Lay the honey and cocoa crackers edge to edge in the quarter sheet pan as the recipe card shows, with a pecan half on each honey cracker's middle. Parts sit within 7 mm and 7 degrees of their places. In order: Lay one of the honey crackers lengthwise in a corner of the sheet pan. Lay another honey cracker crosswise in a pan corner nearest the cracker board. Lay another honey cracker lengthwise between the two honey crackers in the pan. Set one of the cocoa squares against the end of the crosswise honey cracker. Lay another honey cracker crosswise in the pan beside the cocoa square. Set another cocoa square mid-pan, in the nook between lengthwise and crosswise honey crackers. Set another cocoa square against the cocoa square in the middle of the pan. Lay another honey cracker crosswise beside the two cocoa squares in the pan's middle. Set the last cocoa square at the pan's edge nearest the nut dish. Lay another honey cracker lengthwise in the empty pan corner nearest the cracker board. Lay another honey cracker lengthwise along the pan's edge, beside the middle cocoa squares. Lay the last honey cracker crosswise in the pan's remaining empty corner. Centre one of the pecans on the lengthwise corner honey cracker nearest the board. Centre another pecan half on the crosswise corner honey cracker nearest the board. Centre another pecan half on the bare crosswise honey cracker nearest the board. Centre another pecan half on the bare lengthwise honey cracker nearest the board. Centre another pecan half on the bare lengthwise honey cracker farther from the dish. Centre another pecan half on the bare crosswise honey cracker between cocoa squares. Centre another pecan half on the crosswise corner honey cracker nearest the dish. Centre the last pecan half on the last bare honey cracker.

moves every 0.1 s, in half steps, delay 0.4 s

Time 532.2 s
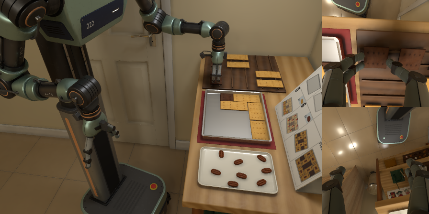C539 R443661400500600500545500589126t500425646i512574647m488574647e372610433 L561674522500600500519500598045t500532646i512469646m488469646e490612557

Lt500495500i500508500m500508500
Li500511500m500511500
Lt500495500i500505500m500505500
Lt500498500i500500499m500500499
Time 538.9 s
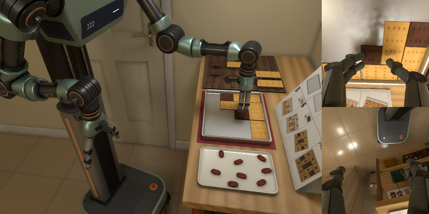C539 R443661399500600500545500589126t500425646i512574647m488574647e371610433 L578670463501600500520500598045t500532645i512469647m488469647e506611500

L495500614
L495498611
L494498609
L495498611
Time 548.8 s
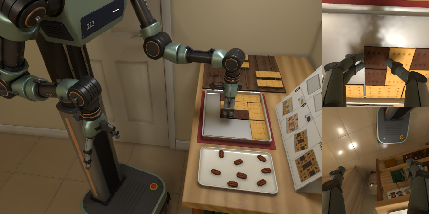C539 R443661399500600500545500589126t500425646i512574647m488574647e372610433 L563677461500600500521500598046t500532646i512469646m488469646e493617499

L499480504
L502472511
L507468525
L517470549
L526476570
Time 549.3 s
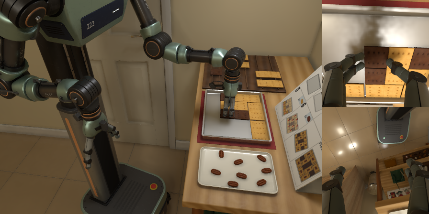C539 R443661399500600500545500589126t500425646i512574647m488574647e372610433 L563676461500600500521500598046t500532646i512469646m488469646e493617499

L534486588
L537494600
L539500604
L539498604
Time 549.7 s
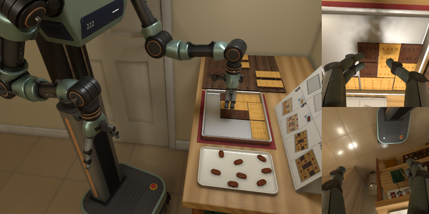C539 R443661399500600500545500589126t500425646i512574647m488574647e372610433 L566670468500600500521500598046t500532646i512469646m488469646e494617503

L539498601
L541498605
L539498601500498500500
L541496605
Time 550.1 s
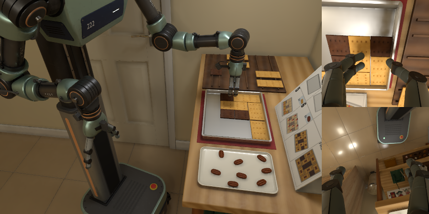C539 R443661400500600500545500589126t500425646i512574647m488574647e372610433 L574669488500600500521500598046t500532646i512469646m488469646e501617519

L539498601
L539498601
L538498603
L539498604
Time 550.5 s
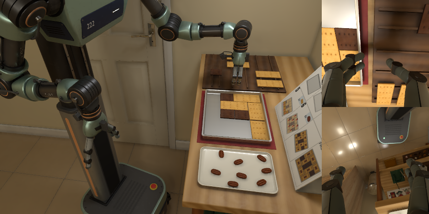C539 R443661400500600500545500589126t500425646i512574647m488574647e372610433 L583669510500600500520500598046t500532646i512469646m488469646e507612535

L539500601
L539500601
L532500589
L529500577
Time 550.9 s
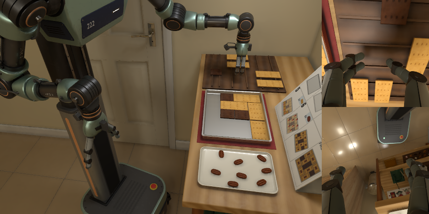C539 R443661400500600500545500589126t500425646i512574647m488574647e372610433 L592669532500600500520500598046t500532646i512469646m488469646e513605546

L521498554501498498500
L511496533
L501498516
hold
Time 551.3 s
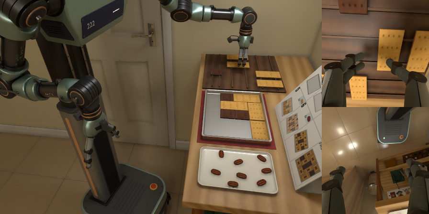C539 R443661400500600500545500589126t500425646i512574647m488574647e372610433 L600670552500600500520501598046t500532646i512469646m488469646e521596550

hold
hold
hold
hold
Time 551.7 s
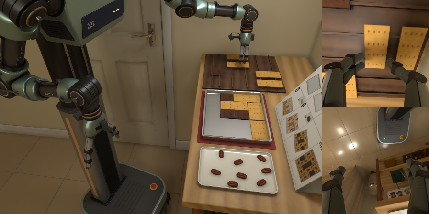C539 R443661400500600500545500589126t500425646i512574647m488574647e371610433 L602670559500600500519500598046t500532646i512469646m488469646e525592549

L496496495
hold
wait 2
L482506502
L468514504
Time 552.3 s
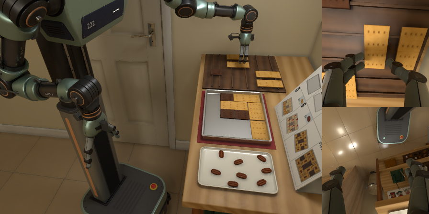C539 R443661400500600500545500589126t500425646i512574647m488574647e372610433 L602670558500600500519500598046t500532646i512469646m488469646e525592549

L472518505
L489516502
L497518498
L500516497
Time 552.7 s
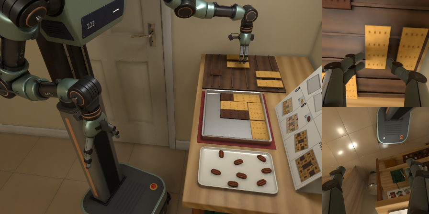C539 R443661400500600500545500589126t500425646i512574647m488574647e372610433 L601670558500600500519500598046t500532646i512469646m488469646e524593550

hold
L498500499
L496498499
Lt500496500i500504500m500504500
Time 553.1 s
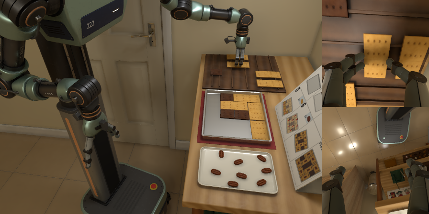C539 R443661400500600500545500589126t500425646i512574647m488574647e372610433 L598675559500600500519500598046t500532646i512469646m488469646e521595551

Lt500492500i500507500m500507500
Lt500496499i500503499m500503499
Lt500494498i500504499m500504499
hold
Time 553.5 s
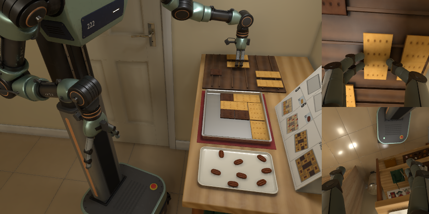C539 R443661400500600500545500589126t500425646i512574647m488574647e372610433 L598676559500600500519500598046t500532646i512469646m488469646e522595551

Lt500494499
hold
hold
L498490499
L497482498
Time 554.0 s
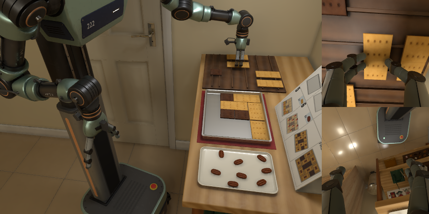C539 R443661400500600500545500589126t500425646i512574647m488574647e372610433 L598676559500600500519500598039t500529645i512472646m488472646e522595551

L495472489
L490468476
L483470451
L476476429
L473486407
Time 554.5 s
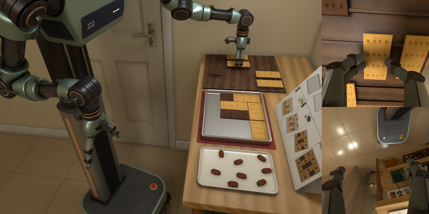C539 R443661400500600500545500589126t500425646i512574647m488574647e372610433 L598674558500600500519500598039t500528645i512472646m488472646e521595552

L470492393
L470496390
L469498392
L468498389
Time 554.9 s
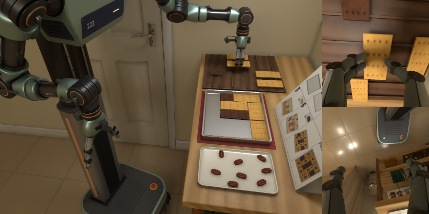C539 R443661400500600500545500589126t500425646i512574647m488574647e372610433 L595669547500600500519500598039t500528645i512472646m488472646e516599553

L469498392
L468498389
L470498390
L468496389
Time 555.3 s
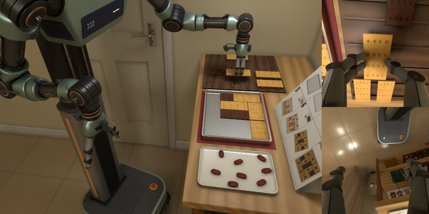C539 R443661400500600500545500589126t500425646i512574647m488574647e372610433 L589669524500600500519500598039t500528645i512472646m488472646e512606545

L467496391
L467498391
L469498392
L470500390
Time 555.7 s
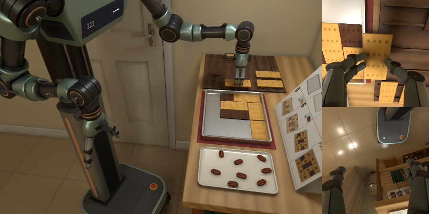C539 R443661400500600500545500589126t500425646i512574647m488574647e372610433 L583669501500600500519500598039t500528645i512472646m488472646e508612531

L469502392
L470504390
L469506395
L472506402
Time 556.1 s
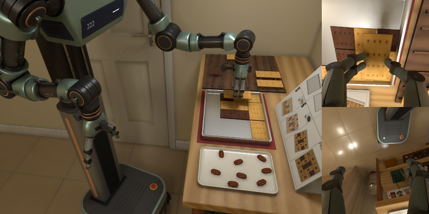C539 R443661400500600500545500589126t500425646i512574647m488574647e372610433 L576668478500600500519500598039t500528645i512472646m488472646e504615514

L475506418
L481504440
L489504467
L495500487
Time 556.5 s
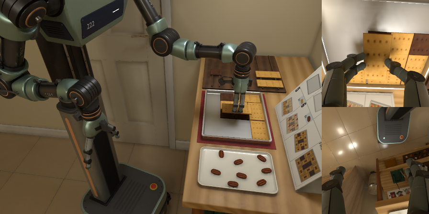C539 R443661399500600500545500589126t500425646i512574647m488574647e372610433 L570670456500600500519500598039t500528645i512472646m488472646e501612496

hold
L499498502
hold
L499500502
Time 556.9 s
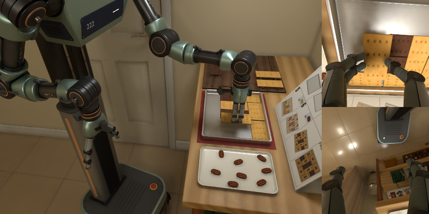C539 R443661399500600500545500589126t500425646i512574647m488574647e371610433 L567671444500600500519500598039t500528645i512472646m488472646e500609487

L498506503
L498514503
L499518504
L500520503
L499518502
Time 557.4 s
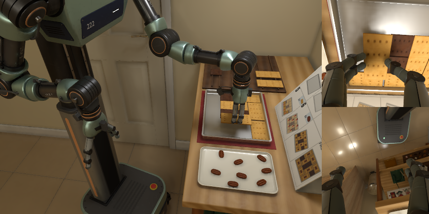C539 R443661399500600500545500589126t500425646i512574647m488574647e371610433 L567671444500600500519500598039t500528645i512472646m488472646e500609487

L497514500
L497510500
L499506502
L500502503
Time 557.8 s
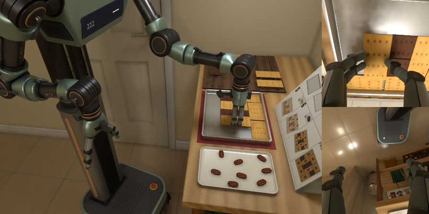C539 R443661399500600500545500589126t500425646i512574647m488574647e371610433 L567675444500600500519500598039t500528645i512472646m488472646e501609487

L499500504
L499500504t500497499i500502500m500502500
Lt500501500i500499500m500499500
Lt500503500i500497500m500497500
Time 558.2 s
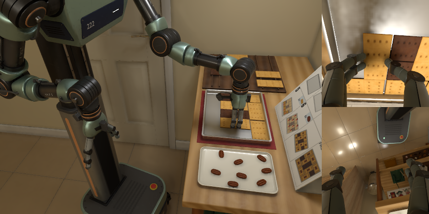C539 R443661399500600500545500589126t500425646i512574647m488574647e371610433 L567678444500600500519500598039t500528645i512472646m488472646e501609487

Lt500504500
hold
hold
L497492500
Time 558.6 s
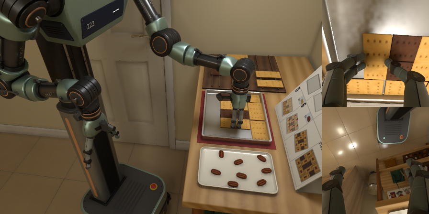C539 R443661399500600500545500589126t500425646i512574647m488574647e371610433 L567678445500600500519500598039t500528645i512472646m488472646e501609488

L497488500
L499490502
L499494502
hold
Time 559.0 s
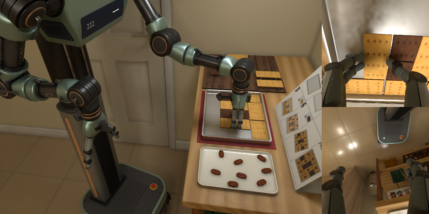C539 R443661399500600500545500589126t500425646i512574647m488574647e371610433 L567678445500600500519500598045t500532645i512469646m488469646e501609488

hold
hold
hold
L500498503
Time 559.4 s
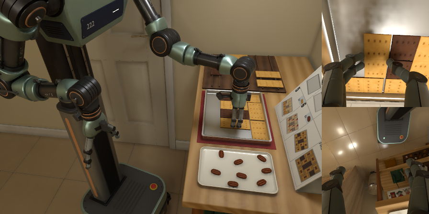C539 R443661399500600500545500589126t500425646i512574647m488574647e371610433 L567677445500600500519500598046t500532645i512469646m488469646e501609488

L499500504
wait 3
L499488502
L498478503
L497470510500492500500
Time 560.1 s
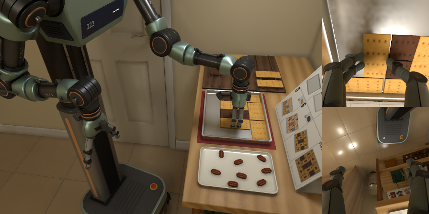C539 R443661399500600500545500589126t500425646i512574647m488574647e371610433 L567677445500600500519500598046t500532645i512469646m488469646e501609488

L498468523500484500500
L499470546500474500500
L500476566500466500500
L499486585500460500500
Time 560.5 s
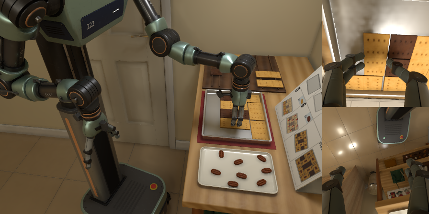C539 R443661399500600500545500589126t500425646i512574647m488574647e371610433 L567674445500600500519500598046t500532645i512469646m488469646e500609488

L497494594499460502500
L497498601499460502500
L499498598500462500500
L499500598502462501500
